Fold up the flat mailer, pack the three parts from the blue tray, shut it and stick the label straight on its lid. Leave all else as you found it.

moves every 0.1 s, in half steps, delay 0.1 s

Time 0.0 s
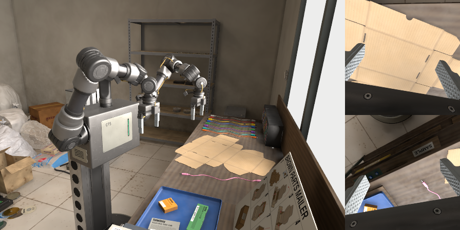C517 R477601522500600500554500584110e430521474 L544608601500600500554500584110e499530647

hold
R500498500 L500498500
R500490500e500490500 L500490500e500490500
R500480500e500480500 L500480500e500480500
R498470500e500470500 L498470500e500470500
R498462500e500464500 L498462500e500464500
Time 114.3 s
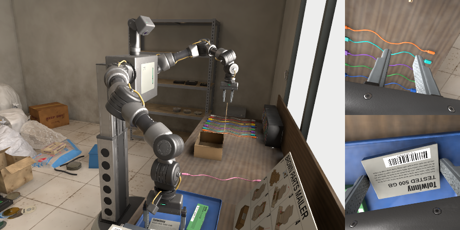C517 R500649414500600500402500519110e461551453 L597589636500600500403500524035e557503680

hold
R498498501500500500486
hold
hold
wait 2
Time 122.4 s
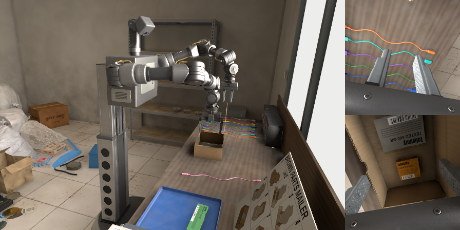C517 R561625577500600500597500476107e529532534 L597589636499600500403500524035e557503680

R459488397e473478394
R457488398e468480401
R457490398e462482402
R459490397
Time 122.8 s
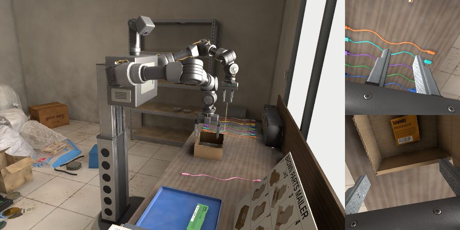C517 R552623555500600500597500476107e523528511 L597589636499600500403499524035e557503680

R461490396
R464490397
R467492395500502500500
R473494394
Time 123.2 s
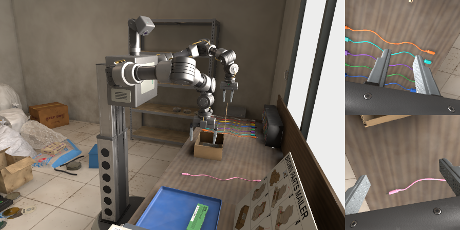C517 R544620533500600500597500476107e513526492 L597589636499600500403499524035e557503680

R479498393500504500500
R483500391498504501500
R485500390498504501500e442494445
R485498390500504500500e440492449
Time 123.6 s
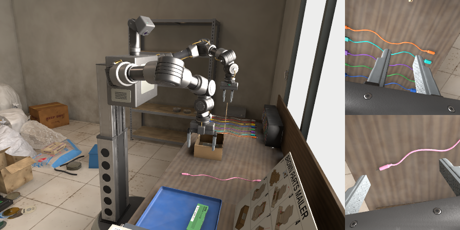C517 R540620510500600500596500473107e500525476 L597589636500600500403500524035e557503680

R486498391500506500500
R486500391
R485500390498504501500
R485500390498504501500
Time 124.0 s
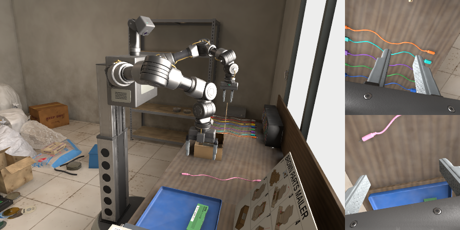C517 R537620488500600500595500470107e488525466 L597589636500600500403500524035e557503680

R486500389500506500500
R486500391
R485498390500504500500
R486500391497504499500e481500490
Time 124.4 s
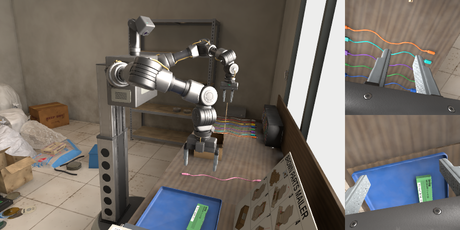C517 R533620464500600501595501467107e479526460 L597589636500600500403500524035e557503680

R488504392497506499500e490504494
R490510403e502510499
R493518417
R497524429500502500500
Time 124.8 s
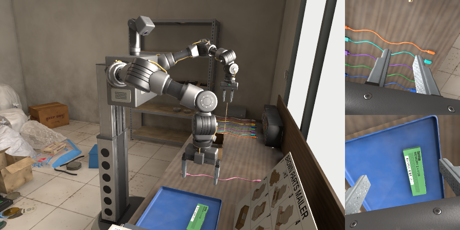C517 R531621443500600500593500464107e476527459 L597589636500600500403500524035e557503680

R498528435
R500528443
R501526452497502499500
R502518467
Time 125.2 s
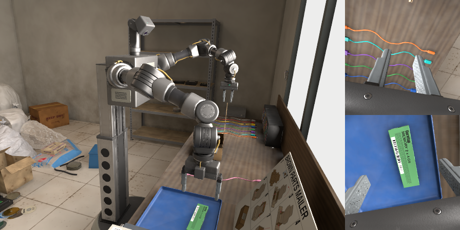C517 R530627430500600501593501463107e481533461 L597589636500600500403500524035e557503680

R498508483
hold
hold
hold
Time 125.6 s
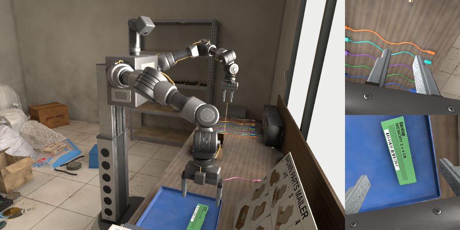C517 R530629427500600500593500463107e483536462 L597589636500600500403500524035e557503680

R501526502500500500460
R499550503500500500460
R498564501500500500460
R498560501500500500464
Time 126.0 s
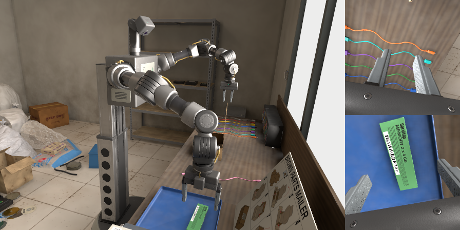C517 R530635427500600500593500463095e484539462 L597589636500600500403500524035e557503680

R498552501
R498542501
R500536500
R500532500
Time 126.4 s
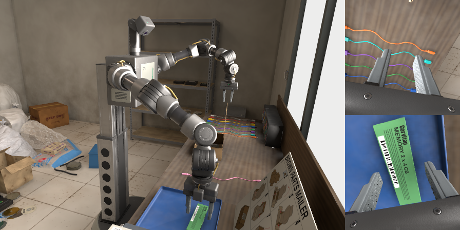C517 R530646427500600500593500463066e487547464 L597589636500600500403500524035e557503680

R500520500
hold
hold
hold
hold
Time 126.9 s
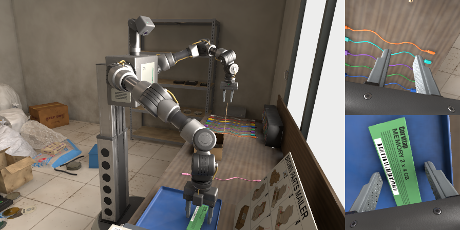C517 R530649427500600500593500463066e488551466 L597589636500600500403500524035e557503680

R500500500500500500471
hold
hold
hold
hold
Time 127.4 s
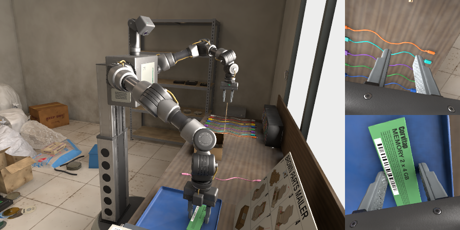C517 R530649427500600500593500463042e488551466 L597589636499600500403500524035e557503680

hold
R498496501
R498478501
R501456502
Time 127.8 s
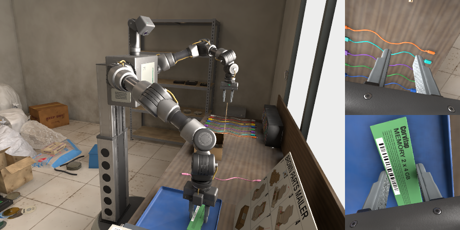C517 R530649427500600500593500463041e488550465 L597589636499600500403499524035e557503680

R503438510
R504428523500498500500
R504420541
R507416558500498500500
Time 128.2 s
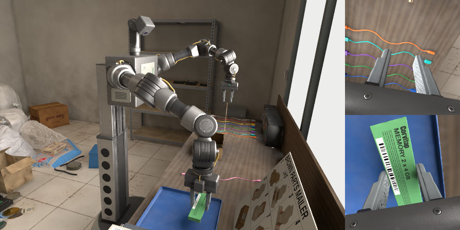C517 R531636430500600499593500464041e484541462 L597589636499600500403499524035e557503680

R510428577503496501500
R512444592503496501500
R513468602501496502500
R513486607500496500500
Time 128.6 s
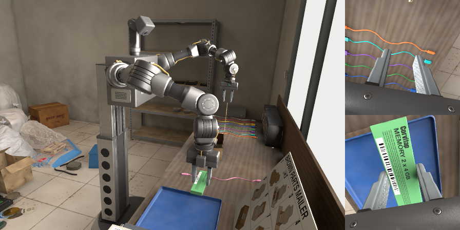C517 R533622447500600500594500466041e478529460 L597589636499600500403499524035e557503680

R514496611500496500500
R512498612502496499500
R512500612503496501500
R510500609501496502500e539492524
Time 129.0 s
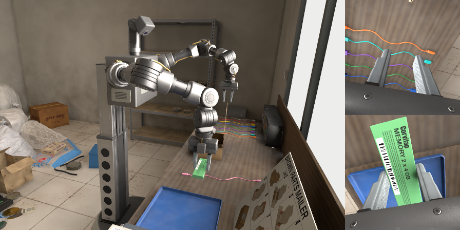C517 R536621470500600500595499469041e480527461 L597589636499600500403499524035e557503680

R511500611500496500500
R514500611500496500500
R513500610503496501500
R513500610503494501500
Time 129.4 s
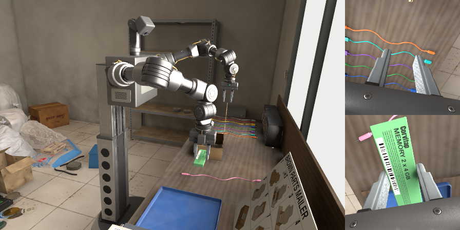C517 R538622493500600499596500471041e488526466 L597589636499600500403499524035e557503680

R512500608
R513500610500496500500
R517500609500496500500
R523502608e564498570
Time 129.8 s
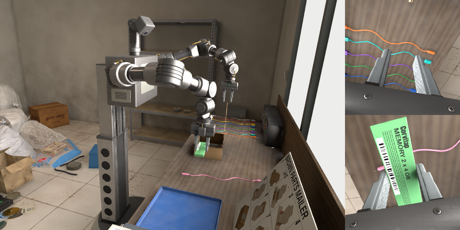C517 R541622515500600500597500474041e500527476 L597589636500600500403500524035e557503680

R530504607
R533504605
R535506604
R536506601
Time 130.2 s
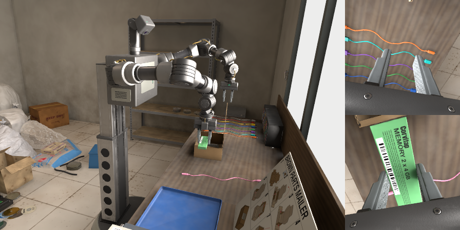C517 R548623538499600500597501475041e513527492 L597589636499600500403499524035e557503680

R537504603
R537506603
R537508600
R537512596
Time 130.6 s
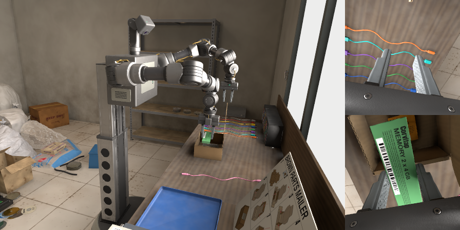C517 R556624559499600500597501475041e523530511 L597589636500600500403500524035e557503680

R533518585
R527524574
R523524558
R518520545
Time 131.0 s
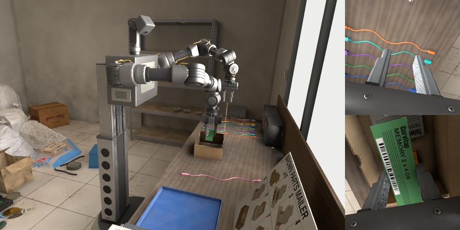C517 R562628576499600500597501475041e528534530 L597589636500600500403500524035e557503680

R511512524
hold
hold
hold
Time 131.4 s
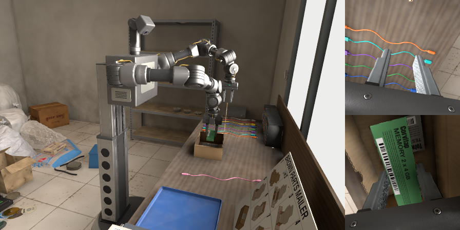C517 R564630581500600500597500475041e529537537 L597589636499600500403500524035e557503680

hold
R498520501
R497542499499498498500
R497558499
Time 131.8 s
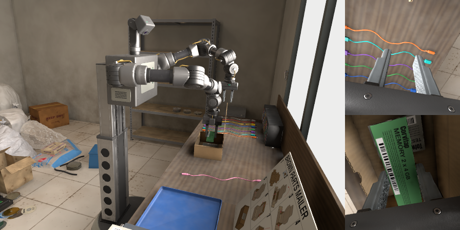C517 R564633580500600500597500475041e529538537 L597589636500600500403500524035e557503680

R499558498
R500550500
R500540500
R500530500
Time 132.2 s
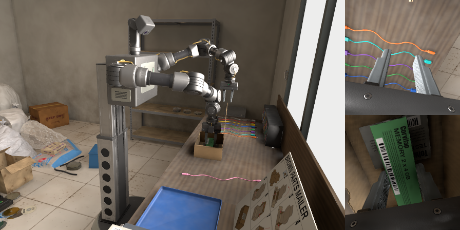C517 R564644580500600500597500476041e529546539 L597589636499600500403499524035e557503680

R500522500
R500512500
hold
hold
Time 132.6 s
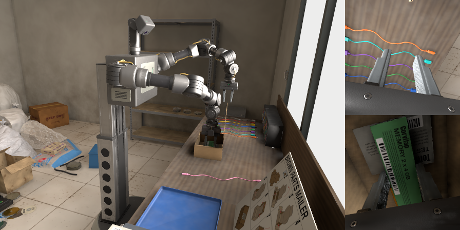C517 R564648580501600500597499476041e529549540 L597589636500600500403500524035e557503680

hold
R500498500500500500512
hold
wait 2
R499490498
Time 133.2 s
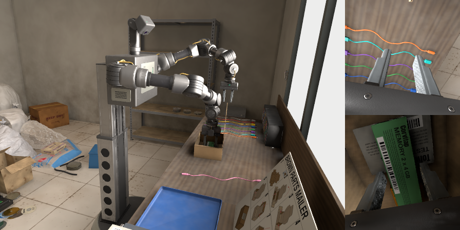C517 R564648580501600500597499476053e529549540 L597589636500600500403500524035e557503680

R499472498
R500448500
R498426501
R493412492
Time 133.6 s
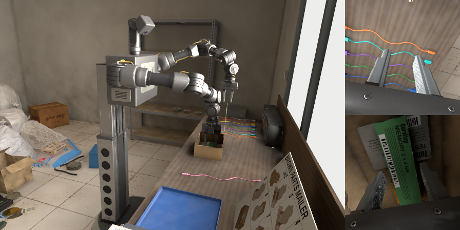C517 R564643580501600500597499476053e529545539 L597589636499600500403499524035e557503680

R487408477
R478410460499500503500e491426446
R471412443e482410439
R466416434e476416431
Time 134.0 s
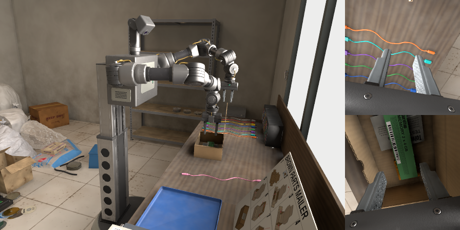C517 R562624576501600500597499476053e528532531 L597589636499600500403499524035e557503680

R463416429502500504500e469426423
R475420427 L497498486
R499422423e466434446 L492500461501500502500
R525432425499500503500e470436471 L490500441
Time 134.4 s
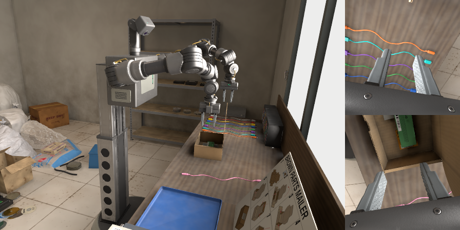C517 R555607562500600500597500476053e522515515 L597589635500600500403500524035e557503679

R551442424e479452491 L490500432502500504500
R568450428499500503500e490470508 L489504431
R573456434 L486510430499500503500
R565472453 L487516436
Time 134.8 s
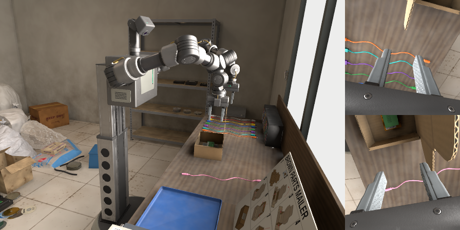C517 R564594546498600500597502476053e517505512 L594589622497600501403497524035e557504667

R546502484500500500500 L487520448
R527516503 L490516465
L495508482
L498500496
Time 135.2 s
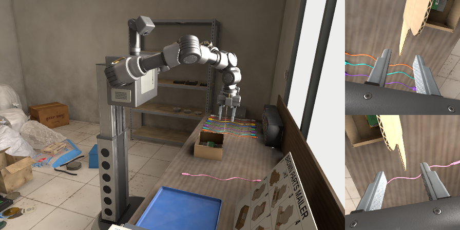C517 R574592541497600501597503476053e520506517 L592593611497600501403497524035e558507658

hold
hold
R500500500
hold
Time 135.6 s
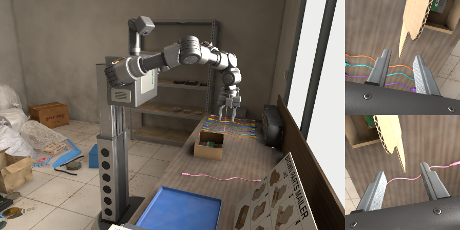C517 R575592541498600501597502476053e520507518 L592593610497600500403497524035e558507658

R500512500500502500469 L500510500500500500487
R499530503 L499528498
R500546504501504502500 L497544495
R501552506 L499550494
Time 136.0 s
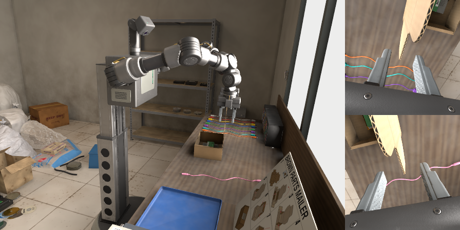C517 R575595541498600501597502475052e521508517 L592595610497600500403497524030e559508658

R500550504500504500500 L500548496
R499542503 L498542496
R499528503500502500500 L496528497
R499512503
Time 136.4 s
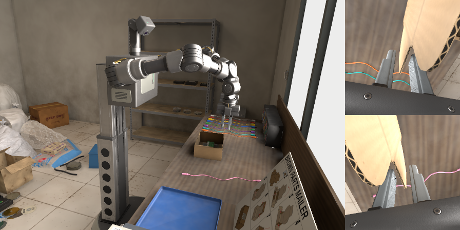C517 R575606542497600501596503473022e523515517 L592605609497600501403497524022e560515657

hold
hold
hold
R500500500500500500493 L500500500500502500493
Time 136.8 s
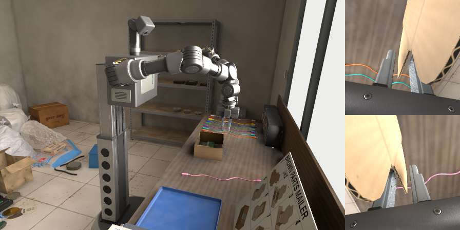C517 R575607542497600501596503472022e523516518 L591607609497600500403497524022e561516657

hold
hold
R500498500500500500494
L500500500500500500494
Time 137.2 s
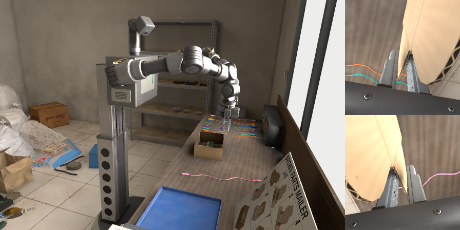C517 R575607542497600501596503472009e523516518 L591607609497600501403497525015e561515657

R499500498500500500497
L500500500502500499497
R500500500500500500497
L499500498500500500497
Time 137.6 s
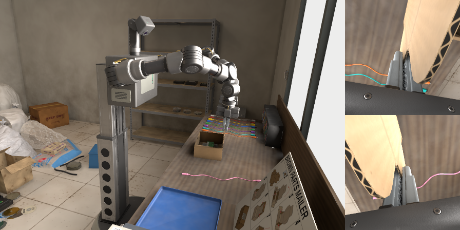C517 R575607542497600501596503473002e523516518 L591607609497600501403497525002e561515656

hold
R500500500500502500504 L499500498500498500500
R497500499500508500500 L497498499500492500504
R496500500498516501500 L496498500500484500500
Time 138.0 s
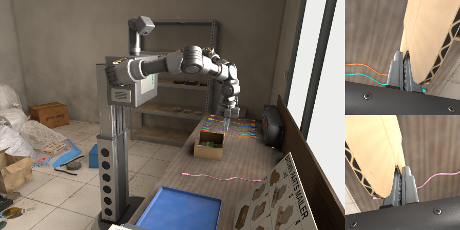C517 R575607542497600501596503472002e523516518 L591607609497600501403497524002e561516656

R492500502498528501500 L491500500500472500500
R489500506498538501500 L489500501500460500500
R488500507498546501500 L487498501500452500500
R489500509498552501500 L486498499502448499500
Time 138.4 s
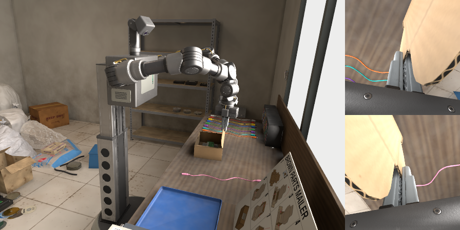C517 R573607543497600501587503451002e523517516 L589607609497600501400497502002e561516658

R489500509498554501500 L486498496502446499500
R490500510498554501500e498494501 L486498496500444500500e499496503
R491500512498554501500e499492503 L485498494500444500500e497488499
R491500512498554501500e501500502 L484498493502446499500
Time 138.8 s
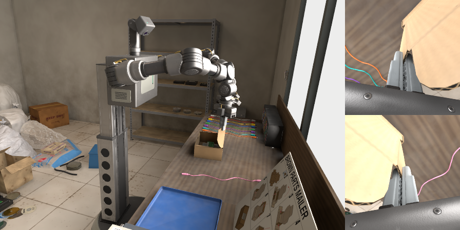C517 R571607545497600501563502422002e523518515 L587607609497600501407498463002e561518659

R490500515497554499500e499498498 L486500492501446497500
R488502516497554495500e496494493 L484500491499446494500e500500509
R482504517498552488500 L477502492495448487500e499490519
R477506520497548481500 L471504493492448482500e500494525
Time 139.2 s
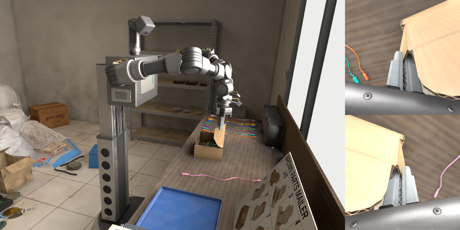C517 R569607547500600499528499404002e522517514 L583607607500600500428501431002e561517660

R472510520498546476500 L468508495489450476500
R470512521500544470500 L466512496485454474500
R470516521500542468500 L464514497484458470500
R469518519501540465500 L464518497483460468500
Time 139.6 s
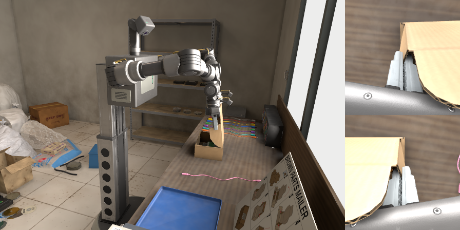C517 R563609551519598495495496400002e520519508 L577609606519598495456504410002e562517665

R468522517502534462500e507508512 L465522499480466468500
R468526516501526461500e514496538 L465526499479472466500e497504458
R468528513498518460500e520500557 L467528502482482464500e493496429
R470530512496510463500e526506580 L468528504485490465500e485498399
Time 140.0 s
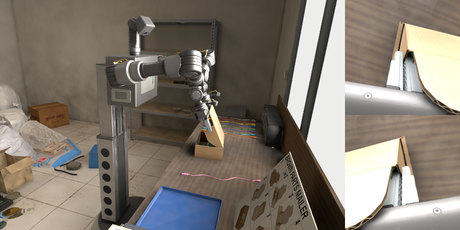C517 R557613555545589488472501404002e522520510 L570613606545589489478499402002e562519661

R475530509495504466500e527506599 L472528504489496467500e475504381
R481528506492502470500e524508614 L479528503491498471500e465510366
R484524504494500476500e517512609 L483522502495500478500e460516378
R489516504494500485500e509512586 L488516502497500486500e464518406
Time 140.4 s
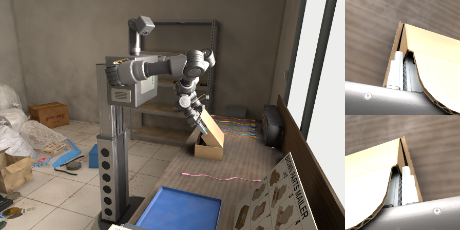C517 R553619556565575483470505405002e527521529 L565619607565574484481495402002e557520637

R494510501496500493500e504508548 L493508499498502492500e478510448
R498504501
hold
hold
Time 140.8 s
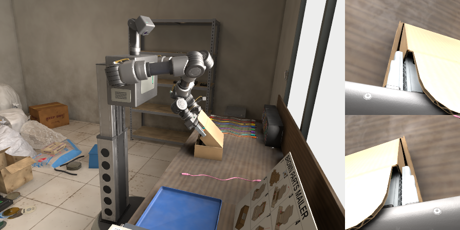C517 R551620557569570482470505405002e528523541 L564620608569571482480495402002e552522624

L487492501500500500522e484484475
L473484506501500502500e465470453
L466478512497500506500e482464480
L469480522493500516500e519472547
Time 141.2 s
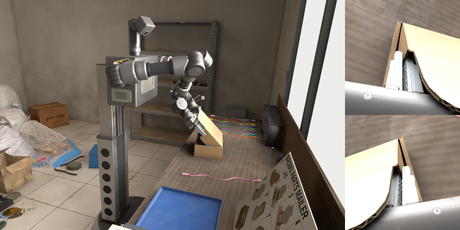C517 R551620557569571483471505404002e528523541 L560619608568571483481495402011e548520619

L486490533486500524500e565482638
L502500537482500530500
L511504537481500531500
L510504535482500533500
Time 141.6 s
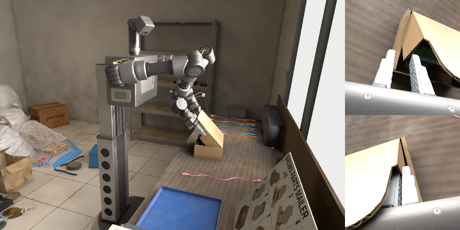C517 R551620556568571482470505405002e528523541 L558617614555580476484482403024e558516642

L508500535479498537500
L507498537476498539500
L508498539473500542500
L505494529465500549500
